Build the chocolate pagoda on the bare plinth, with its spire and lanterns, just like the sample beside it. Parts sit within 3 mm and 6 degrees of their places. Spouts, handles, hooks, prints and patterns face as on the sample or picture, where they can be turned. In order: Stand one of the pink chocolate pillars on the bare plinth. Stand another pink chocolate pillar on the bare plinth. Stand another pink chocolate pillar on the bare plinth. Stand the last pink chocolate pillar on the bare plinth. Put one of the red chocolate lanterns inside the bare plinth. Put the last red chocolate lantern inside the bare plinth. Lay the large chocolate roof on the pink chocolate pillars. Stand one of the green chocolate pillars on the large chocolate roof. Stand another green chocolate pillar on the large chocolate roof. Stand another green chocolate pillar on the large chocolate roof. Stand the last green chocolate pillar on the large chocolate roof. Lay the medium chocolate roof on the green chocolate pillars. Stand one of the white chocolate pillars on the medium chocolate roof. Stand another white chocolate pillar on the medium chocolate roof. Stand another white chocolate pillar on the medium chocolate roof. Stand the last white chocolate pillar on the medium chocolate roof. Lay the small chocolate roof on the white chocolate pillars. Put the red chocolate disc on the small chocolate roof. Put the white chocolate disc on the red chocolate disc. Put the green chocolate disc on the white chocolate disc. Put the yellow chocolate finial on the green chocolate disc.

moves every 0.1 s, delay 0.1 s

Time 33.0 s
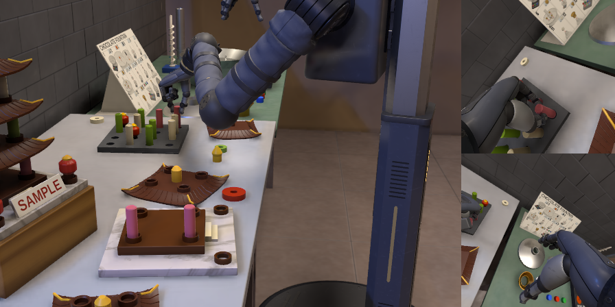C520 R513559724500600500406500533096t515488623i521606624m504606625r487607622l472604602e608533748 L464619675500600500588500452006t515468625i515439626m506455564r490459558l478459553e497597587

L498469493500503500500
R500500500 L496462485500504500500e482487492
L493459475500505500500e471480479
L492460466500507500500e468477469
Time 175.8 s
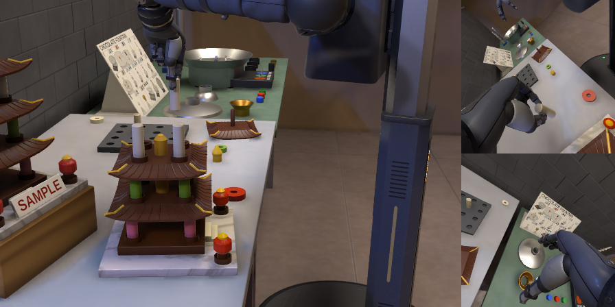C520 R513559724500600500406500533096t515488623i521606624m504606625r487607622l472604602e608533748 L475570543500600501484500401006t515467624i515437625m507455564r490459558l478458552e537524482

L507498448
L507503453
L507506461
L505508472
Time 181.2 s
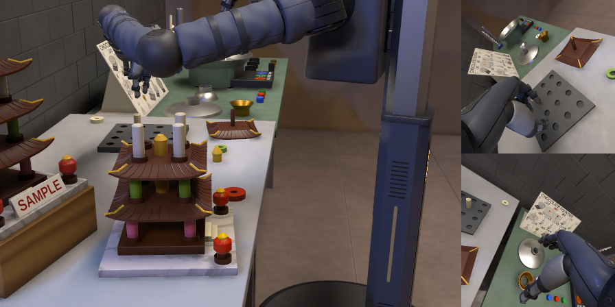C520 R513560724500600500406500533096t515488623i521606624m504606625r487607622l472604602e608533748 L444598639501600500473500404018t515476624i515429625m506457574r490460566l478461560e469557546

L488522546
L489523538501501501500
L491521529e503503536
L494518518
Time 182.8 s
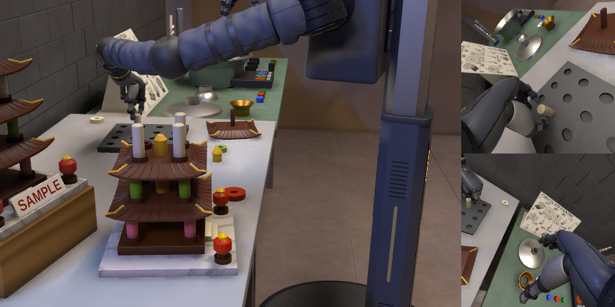C520 R513560724500600500406500533096t515488623i521606624m504606625r487607622l472604602e608533748 L437621664500600500471500404018t515476624i515429625m506457574r490460566l478461560e471565577

hold
hold
Lt501496500i500505500
hold
Lt500496500i500505500
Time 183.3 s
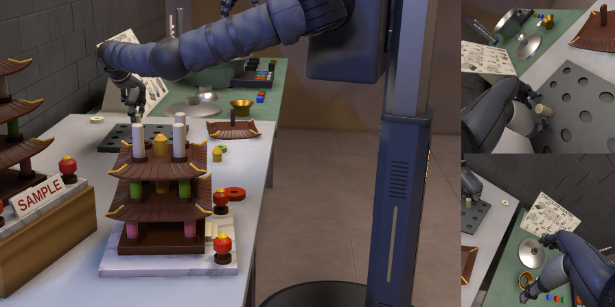C520 R513560724500600500406500533096t515488623i521606624m504606625r487607622l472604602e608533748 L437622664500600500471500404018t515476624i515430625m506457574r490460566l478461560e471565577

Lt500497500i500505500
Lt500497500i500505500
Lt500497500i500505500
Lt499497500i500506500
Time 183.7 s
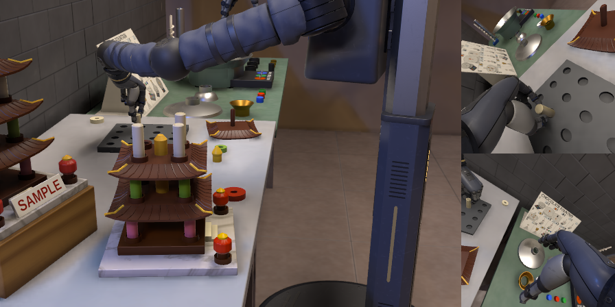C520 R513560724500600500406500533096t515488623i521606624m504606625r487607622l472604602e608533748 L437622664500600500471500404009t515471624i516437626m506457574r490460566l478461560e471565577

Lt500501500i500502499
Lt501496499i501506498m500500499r500500499l501500499
L500501500t501493498i501507497m500500497r500500497l501500497
L500498500t501491498i501506498
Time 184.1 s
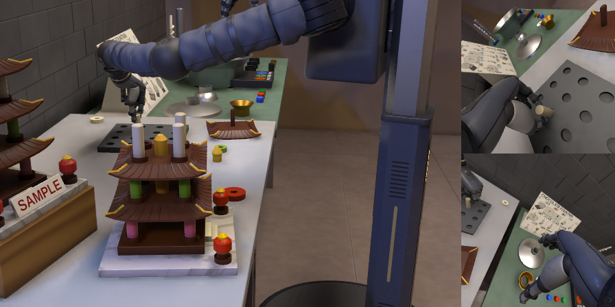C520 R513560724500600500406500533096t515488623i521606624m504606625r487607622l472604602e608533748 L437622664500600500471500404008t515471624i516440625m506457574r490460566l479461559e471565577

L501492500m500500497r500500497
L500486498m500500497r500500497l500500498
L500482494t500493498m500500497l500500498
L502479485m500500497r500500497l500499498
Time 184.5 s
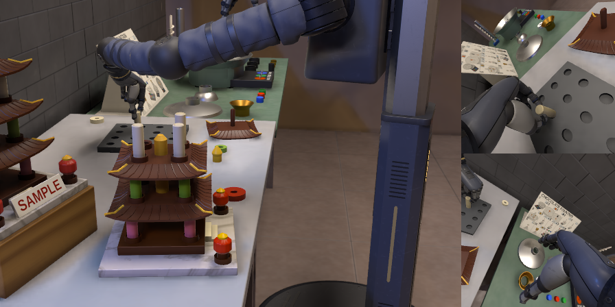C520 R513560724500600500406500533096t515488623i521606624m504606625r487607622l472604602e608533748 L437619663500600500471500404007t515470624i516440625m506456570r490460562l479461556e471564576

L504477472m500500497l500499498
L505476461500499499500e494490455
L506476454m500500497r500499498l500499498
L507477450
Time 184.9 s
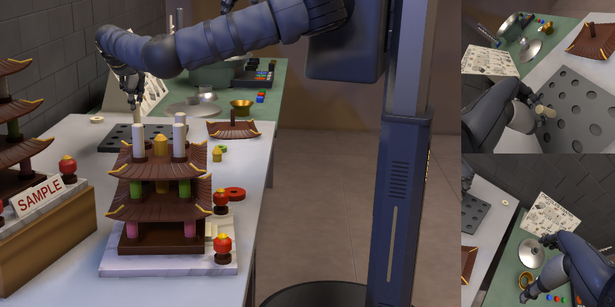C520 R513560724500600500406500533096t515488623i521606624m504606625r487607622l472604602e608533748 L438611655499600500472500404007t515470624i516440625m506456567r490460559l479460554e468561563

L508479449
L507480449m500499499r499499499
L507481449
L507481449e513487454
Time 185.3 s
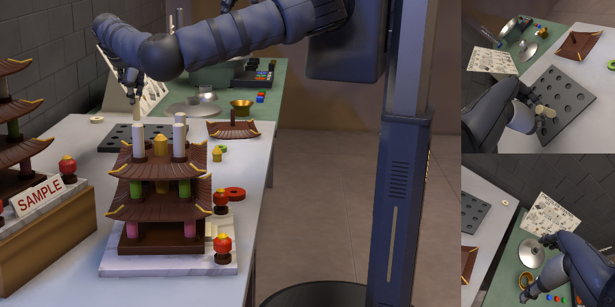C520 R513560724500600500406500533096t515488623i521606624m504606625r487607622l472604602e608533748 L441601632499600500472500404007t515470624i516440625m506456565r490459558l478459552e471558541

L508482448
L508482448
L507483448
L507483448
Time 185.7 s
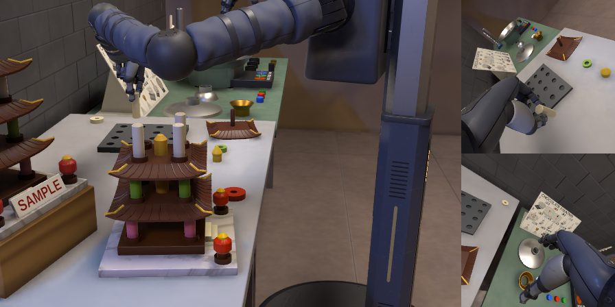C520 R513560724500600500406500533096t515488623i521606624m504606625r487607622l472604602e608533748 L445593610500600500472500404007t515470624i516440625m506455564r490458557l478459552e478553521

L508483448
L508484448
L508485448
L508485448
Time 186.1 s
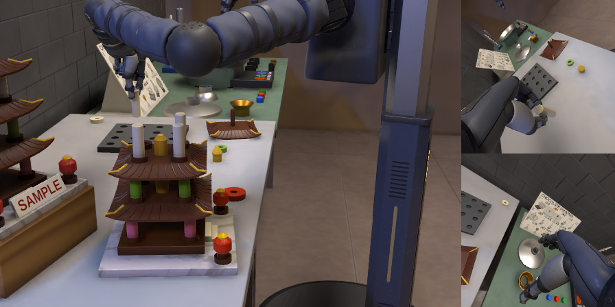C520 R513560724500600500406500533096t515488623i521606624m504606625r487607622l472604602e608533748 L448586587500600500472500404007t515470624i516440625m506455564r490458557l478459552e489547505

L509485448
L509486447
L509486447500499500500
L509486447
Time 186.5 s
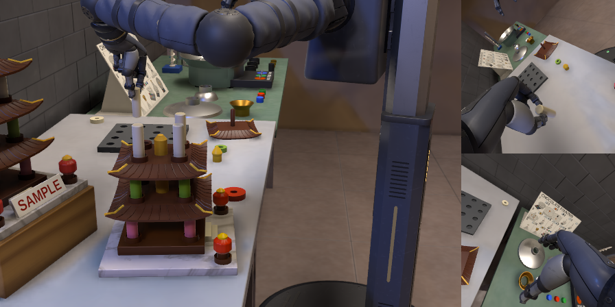C520 R513560724500600500406500533096t515488623i521606624m504606625r487607622l472604602e608533748 L452579565500600500472500404007t515470624i516440625m506455564r490458557l478459552e502540493

L509487448
L509488448
L510489447
L511490447t502493499r500499500e526489491
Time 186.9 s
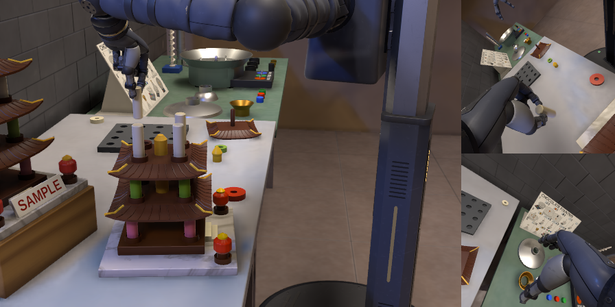C520 R513559724500600500406500533096t515488623i521606624m504606625r487607622l472604602e608533748 L456574542499600501473501404007t515470624i516440625m506455564r490458557l478459552e517532486

L511492449499499499500
L510495454
L509499460499500500500
L507503471
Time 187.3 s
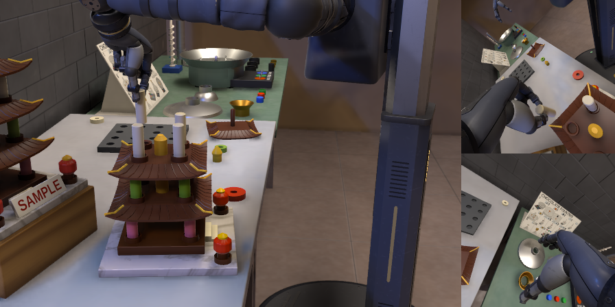C520 R513559723500600500406500533096t515488623i521606624m504606625r487607622l472604602e608533748 L461570521500600500474500403007t516470624i516439625m506455564r490458557l478459552e527528483

L504507482
L502507491
hold
L500501500
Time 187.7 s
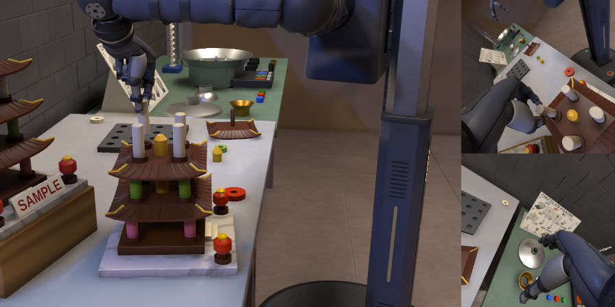C520 R513559724500600500406500533096t515488623i521606624m504606625r487607622l472604602e608533748 L463572511500600500474500404007t516470624i516439625m506455564r490458557l478459552e530526483

hold
Lt500493498
L500500501499500500500
L499502502497500501500
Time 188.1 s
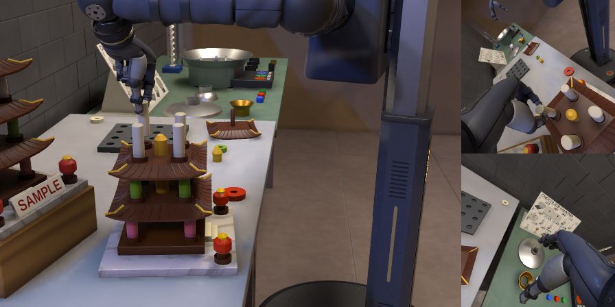C520 R513559724500600500406500533096t515488623i521606624m504606625r487607622l472604602e608533748 L463573511500600500474500404007t516469624i516439625m506455564r490458557l478459552e530526483

L499504502496500502500
L499506501497500501500
L500508501
L500510500
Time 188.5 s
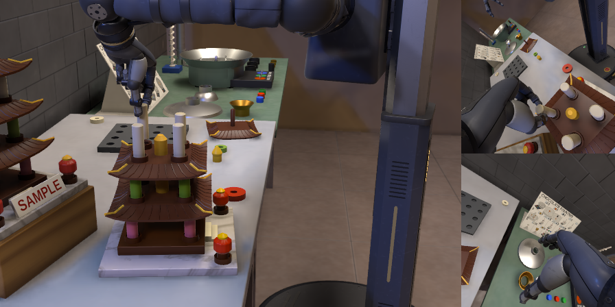C520 R513560724500600500406500533096t515488623i521606624m504606625r487607622l472604602e608533748 L463574512498600495474495404007t516469624i516439625m506455564r490458557l478459552e530526483

L500509500
L500507500
L500504500
hold
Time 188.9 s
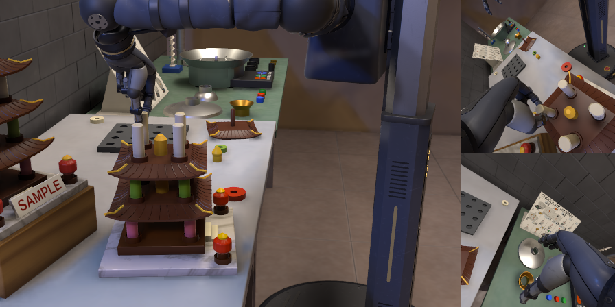C520 R513559724500600500406500533096t515488623i521606624m504606625r487607622l472604602e608533748 L463578512498600495474495404007t516469624i516439625m506455564r490458557l478459552e530526483

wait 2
L500501500t499497499i500503499
Lt500499500i500501500
Lt500501500i500499500
L501498500t501503500i500497500
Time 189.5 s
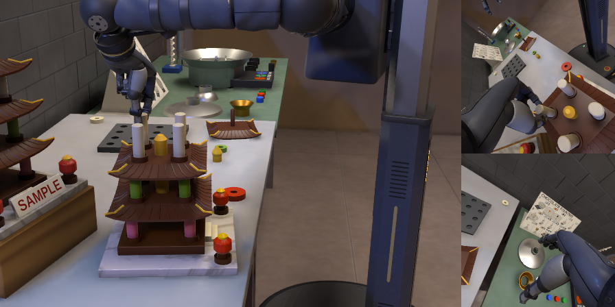C520 R513559724500600500406500533096t515488623i521606624m504606625r487607622l472604602e608533748 L463579512498600495474495404008t516470624i516439625m506455564r490458557l478459552e530526483

L501494500t501504500i500496500
L500489500t500504500i500494500m500500502r500500502l500500502
L500484502m500501505r500500503l500500503
L500482507t499501500m500500504r500500504l500500503
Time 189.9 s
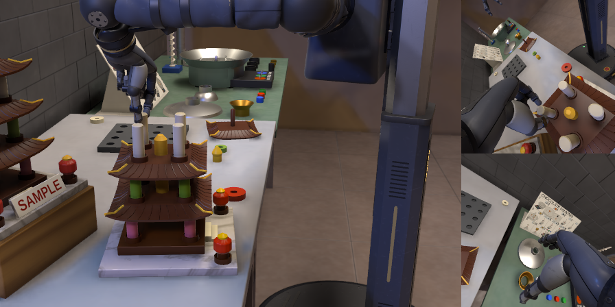C520 R513559724500600500406500533096t515488623i521606624m504606625r487607622l472604602e608533748 L463576512498600495474495404014t516474624i516434625m506455565r490458558l478459553e530526483

L500485521i499499500m500501506r500502506l501502504
L501490536t499500500m500501505r500502504
L503495548500501500500r500502503l501501503
L504500553m500500502r500500502
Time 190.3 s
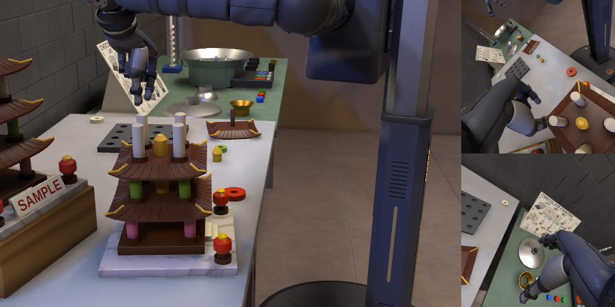C520 R513559723500600500406500533096t515488623i521606624m504606625r487607622l472604602e608533748 L463570520498600495474495404016t516475624i515431625m506457571r490459564l479461557e529526483

L506503554501501500500m500499502
L507504554502501500500l500500501
L508505554502501500500
L509506554502502500500
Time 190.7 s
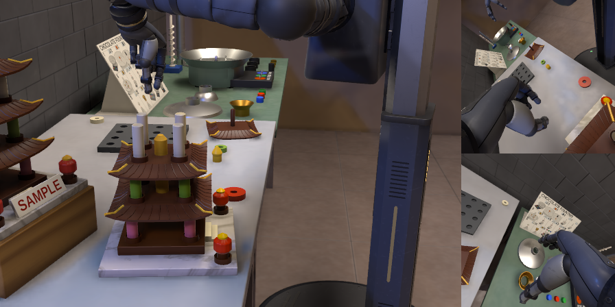C520 R513560724500600500406500533096t515488623i521606624m504606625r487607622l472604602e608533748 L465571543498600496472495404016t515475624i515431625m506456574r490460566l479461559e523529484

L510507553
L510507553502501499500
L510507553502501499500
L511507552
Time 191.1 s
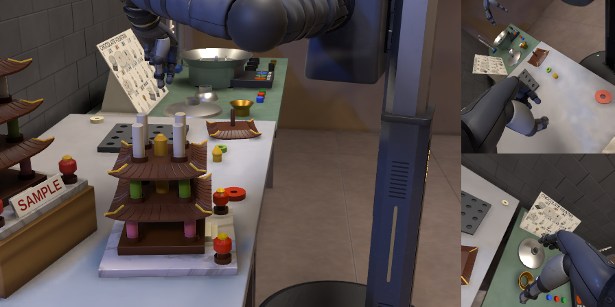C520 R513559724500600500406500533096t515488623i521606624m504606625r487607622l472604602e607533748 L469574566499600497470497405016t515475624i515431625m506456574r490460566l479461560e512535488

L512508552e467516521
L513508552501500500500e467514524
L514508552502499500500
L515509552501498500500
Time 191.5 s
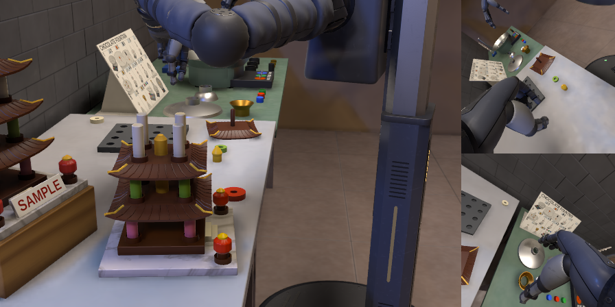C520 R513559724500600500406500533096t515488623i521606624m504606625r487607622l472604602e608533748 L474577589499600498469498405016t515475624i515431625m506456574r490460566l479461560e497542498

L515509551501497500500
L515509551
L516509551501497500500
L517510551500495500500e473510545
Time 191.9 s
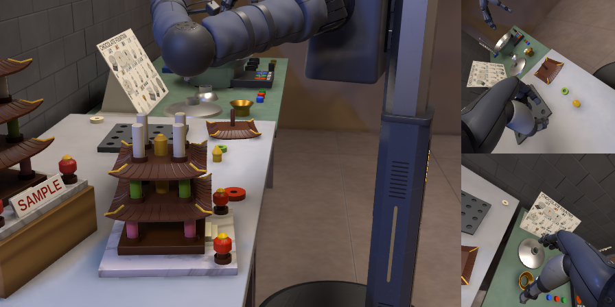C520 R513560724500600500406500533096t515488623i521606624m504606625r487607622l472604602e608533748 L480581611500600499472499404016t515475624i515431625m506456574r490460566l479461560e483549513

L517511551500494500500
L518511550501493500500
L519512549501493500500
L519514549501492501500
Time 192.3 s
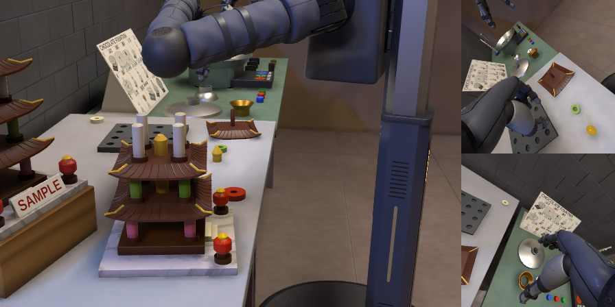C520 R513560724500600500406500533096t515488623i521606624m504606625r487607622l472604602e608533748 L487586633500600499480499402016t515475624i515431625m506456574r490460566l479461560e472554533

L519515548501492501500
L519517547500492500500
L520519546500493500500
L520522545501493500500
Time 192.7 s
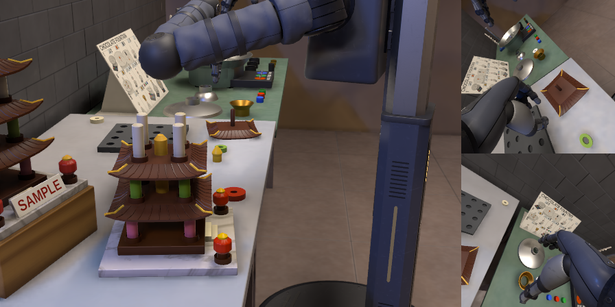C520 R513559724500600500406500533096t515488623i521606624m504606625r487607622l472604602e607533748 L495592654500600499491499400016t515475624i515431625m506456574r490460566l479461560e468560556

L519526541501494500500
L517530536500496500500e511516537
L513531527500497501500e510515525
L508529517
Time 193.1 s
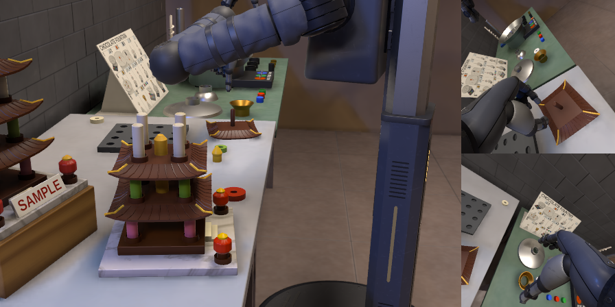C520 R513560724500600500406500533096t515488623i521606624m504606625r487607622l472604602e607533748 L503601670500600499499499400016t515475624i515431625m506456574r490460566l479461560e472567575

L504523508501499500500
L502517502
L500509500
hold
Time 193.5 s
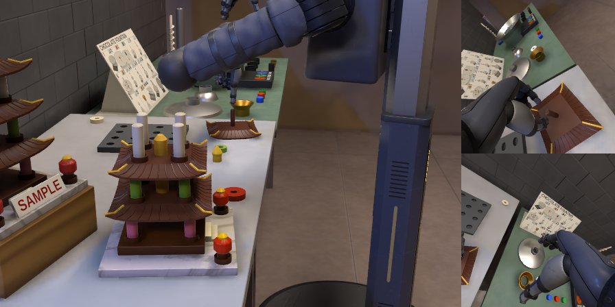C520 R513560724500600500406500533096t515488623i521606624m504606625r487607622l472604602e608533748 L506613677500600500501500400016t515475624i515431625m506456574r490460566l479461560e475572579

hold
hold
L499505500
L499512500
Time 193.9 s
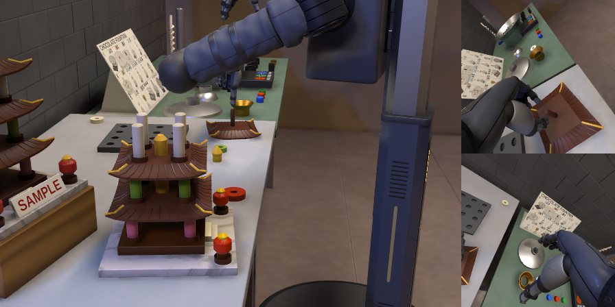C520 R513560724500600500406500533096t515488623i521606624m504606625r487607622l472604602e608533748 L506614677500600500501500400016t515475624i515431625m506456574r490460566l479461560e475573579

L499517500
L500518500
L500516499
L500512499
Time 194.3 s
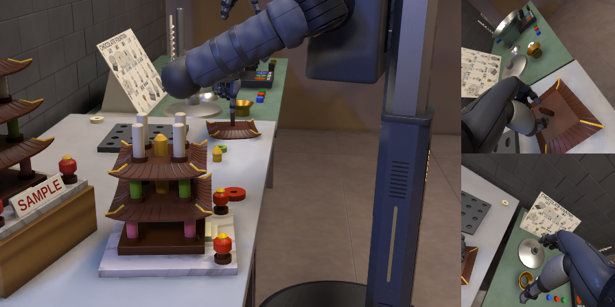C520 R513560724500600500406500533096t515488623i521606624m504606625r487607622l472604602e608533748 L505621677500600500501500400016t515475624i515431625m506456574r490460566l479461560e476576578

L500507500
L500502500
hold
hold
Lt500496500i500504500
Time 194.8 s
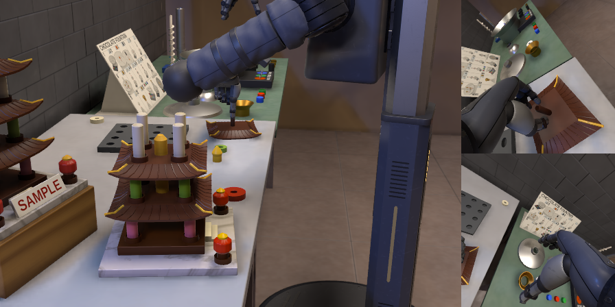C520 R513560724500600500406500533096t515488623i521606624m504606625r487607622l472604602e608533748 L505623677500600500501500400016t515475624i515431625m506456574r490460566l479461560e477577577

Lt500495500i500505500
Lt500495500i500505500
Lt500496500i501505500
Lt500496500i501505500
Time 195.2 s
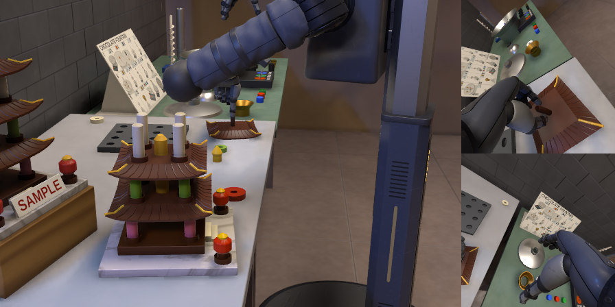C520 R513560724500600500406500533096t515488623i521606624m504606625r487607622l472604602e608533748 L505623677500600500501500400009t515470624i515436626m506456574r490460566l479461560e477577577

Lt500496500i501505500
Lt499496500i500505500
Lt499496500i500506500
Lt500496499i500505499
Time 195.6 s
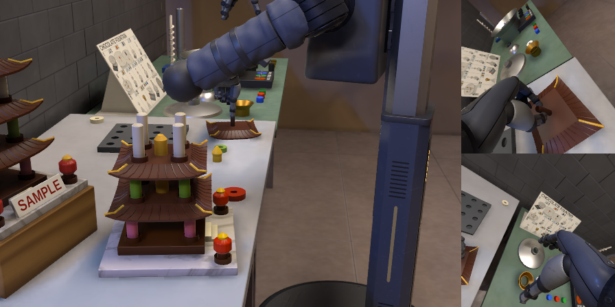C520 R513560724500600500406500533096t515488623i521606624m504606625r487607622l472604602e608533748 L505623677500600500501500400003t515467625i516440626m506456574r490460566l479461560e477577577

Lt502490497i502510496m500500497r500500498l500500498
Lt502483494i503516493r500500497l501500497
Lm500500497
L500499500t502482494i503517494m500500497r500500497l501499497
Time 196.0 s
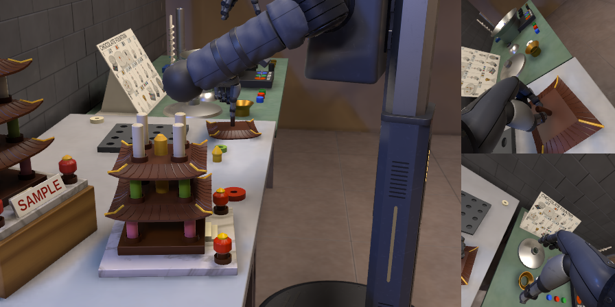C520 R513560724500600500406500533096t515488623i521606624m504606625r487607622l472604602e608533748 L505623677500600500501500400001t515465624i516442625m506456572r490460564l479461557e477577577

L500495500m500500497r500500497
L500489500m500500497l500500498
L499484499i502517493m500500497r500500497l500500498
L498481496
